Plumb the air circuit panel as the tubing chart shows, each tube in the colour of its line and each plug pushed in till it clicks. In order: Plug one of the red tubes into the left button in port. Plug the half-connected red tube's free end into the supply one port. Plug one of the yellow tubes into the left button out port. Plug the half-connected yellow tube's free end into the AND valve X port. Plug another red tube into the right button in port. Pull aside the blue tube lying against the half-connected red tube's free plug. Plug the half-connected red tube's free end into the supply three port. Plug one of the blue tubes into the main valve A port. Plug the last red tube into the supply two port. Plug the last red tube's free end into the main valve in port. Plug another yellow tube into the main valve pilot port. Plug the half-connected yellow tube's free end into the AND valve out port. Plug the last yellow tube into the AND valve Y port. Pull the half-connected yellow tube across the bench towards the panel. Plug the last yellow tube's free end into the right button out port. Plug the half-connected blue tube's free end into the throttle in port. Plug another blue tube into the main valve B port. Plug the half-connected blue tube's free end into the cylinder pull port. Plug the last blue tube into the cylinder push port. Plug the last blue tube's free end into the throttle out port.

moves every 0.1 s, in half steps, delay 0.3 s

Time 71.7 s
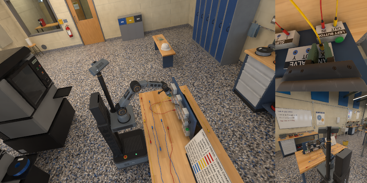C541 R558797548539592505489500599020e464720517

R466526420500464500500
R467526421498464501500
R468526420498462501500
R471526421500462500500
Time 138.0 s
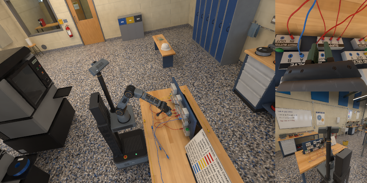C541 R541799478535592519452501588020e452710488

R429524516500462500500
R428524514501460502500
R429524516499460503500
R429524516498462501500
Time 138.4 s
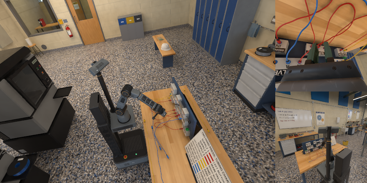C541 R528803481530592527432500573020e447708488

R426524516500462500500
R426524516500462500500
R428522514500462500500
R428524514499462503500
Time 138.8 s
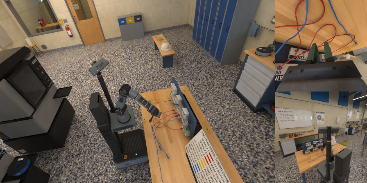C541 R510809485519592535412500547020e441705489

R428524514499462503500
R428524514500462500500
R430522513500462500500
R434520513500464500500
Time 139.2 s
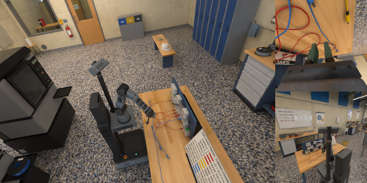C541 R494814488508592539402500520020e438704489

R443520512501470502500
R457514507499478503500
R472508504498486501500
R487504502500492500500
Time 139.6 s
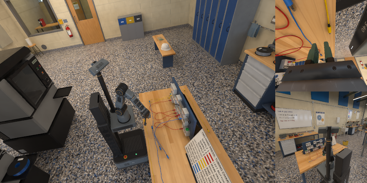C541 R481818491498592540400500496020e436703490

hold
hold
hold
hold
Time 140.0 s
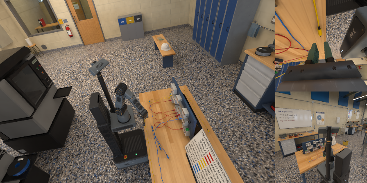C541 R474820492493592539401500483020e435703490

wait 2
R500528493500508500500
R502554484500512500500
R502560484500510500500
R502550492
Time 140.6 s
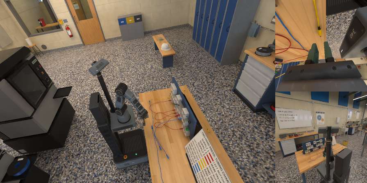C541 R474823492494592539401500485020e438704489

R499534498
R499522498498502501500
hold
R500506500
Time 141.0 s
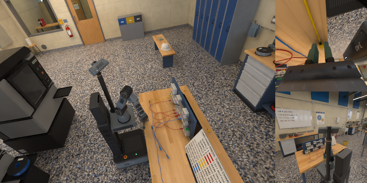C541 R474834490495592540401499490020e448709483

R500506500500500500480
hold
hold
hold
hold
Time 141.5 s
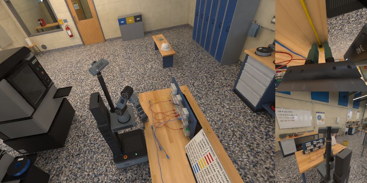C541 R474834489496592539400500490020e448709483

hold
hold
hold
R504476499500504500500
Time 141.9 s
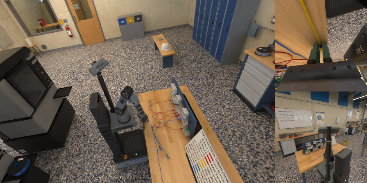C541 R474834489496592539400499491011e448709483

R510450501500510500500
R518448498500522500500
R530462494501534502500
R536472493501538502500
R536474493500538500500
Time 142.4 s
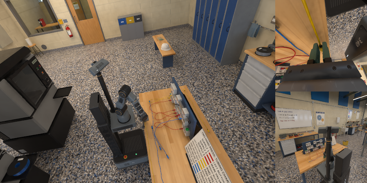C541 R475827489498592539400500496011e443706485

R535472491499538498500
R535472491502538499500
R540474492502538499500
R546474493500538500500
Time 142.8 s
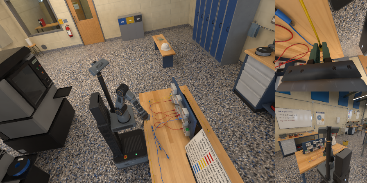C541 R483821488509592538403499524011e438704488

R552474494500538500500
R558472493500538500500
R565474493500538500500
R570474494500538500500
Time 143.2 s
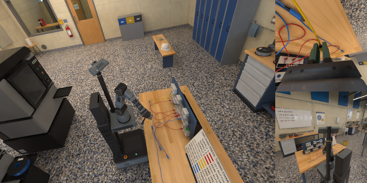C541 R492815486519592534414499551011e434703490

R579474496499538498500
R586472496499538498500
R592472497500538500500
R596472496502540499500
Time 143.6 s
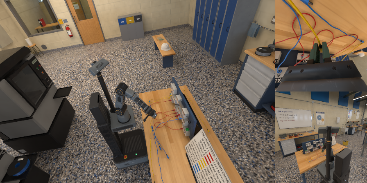C541 R507810484528592527432499574011e436703491

R599474497502540499500
R599474497500538500500
R599474497499538498500
R597474498499538498500
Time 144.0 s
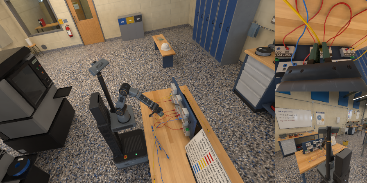C541 R527804484535592518456499590011e443705491

R585482498500530500500
R572492500500522500500
R555500499501512497500
R537506502
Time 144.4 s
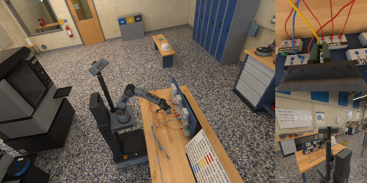C541 R548798483539592507482500598011e454711491

R520506501500502500500
hold
hold
hold
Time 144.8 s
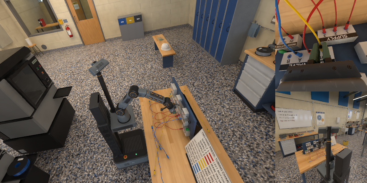C541 R559799483539592504490500599011e463716491

hold
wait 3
R506498506
R511496509500498500500
R513498508
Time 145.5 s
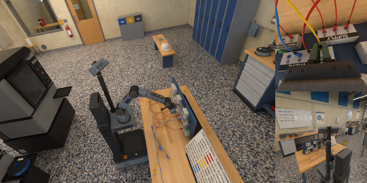C541 R559799483539592504490500600011e464717491

R512500504
R516500502
R518500502
R521500503
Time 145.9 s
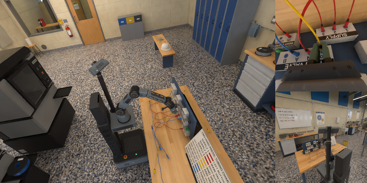C541 R562798485539592504489500599011e465718492

R521500503
R520500501
R512500499
R504498499
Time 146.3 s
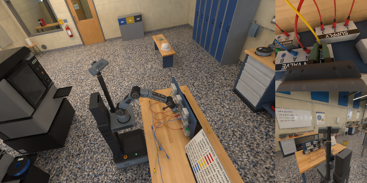C541 R564798485538592504490499599011e467720492

R499498498
R497498499
hold
hold
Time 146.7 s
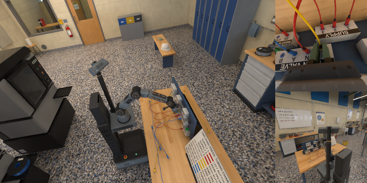C541 R565799485538592504490500599011e468720492

R500498500500500500515
R500498500500500500508
hold
R500498500
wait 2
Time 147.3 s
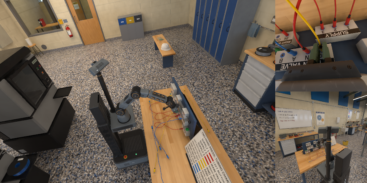C541 R565799485539592504490500599015e467720492

hold
R497496499
R484476491500502500500
R468458481500508500500
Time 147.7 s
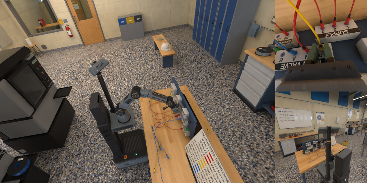C541 R565798485539592504490500599019e467720492

R450466454500520500500
R436488430500530500500
R432502416500534500500
R431506414500536500500
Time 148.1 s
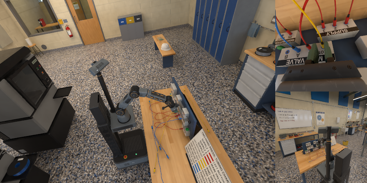C541 R560793482540592503494500600019e461715491

R432506416500538500500
R431506414498538501500
R431506414498536501500
R429506415500536500500
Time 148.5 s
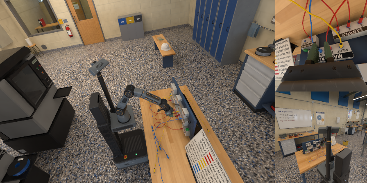C541 R545793464539592493520499598019e451709488

R431506414500538500500
R432508416498538501500
R436510415499538503500
R439510416501536502500
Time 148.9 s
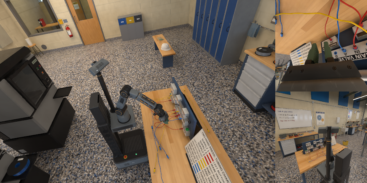C541 R532794448537592484543499590019e445707485

R443514415500536500500
R449516416498538501500
R454518417498538501500
R460522418500538500500
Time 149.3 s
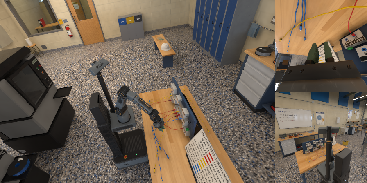C541 R518796430530592475566499575019e441706482

R464524418500536500500
R470526419498536501500
R474528418498538501500
R477530419498538501500
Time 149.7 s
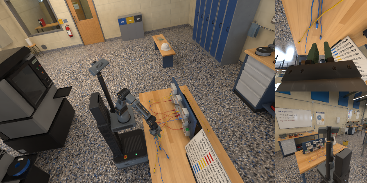C541 R506800410521592467586499551019e443709473

R480532420500536500500
R481532421500536500500
R481532421498538501500
R479532422498538501500
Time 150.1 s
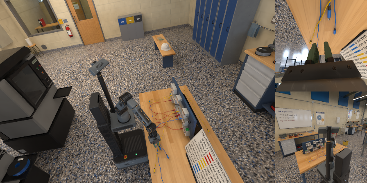C541 R501806395512592462596500529019e446714465

R479532422500536500500
R482532423499536498500
R485530431497532499500
R486526440498528501500
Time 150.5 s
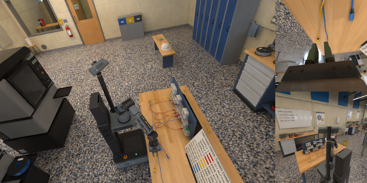C541 R496814376499592461600500498019e451727451

R489518455500522500500
R492512469500514500500
R496506486498506501500
hold
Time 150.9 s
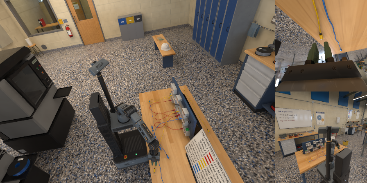C541 R492820361490592462597500475019e454738443

hold
R501498502
hold
hold
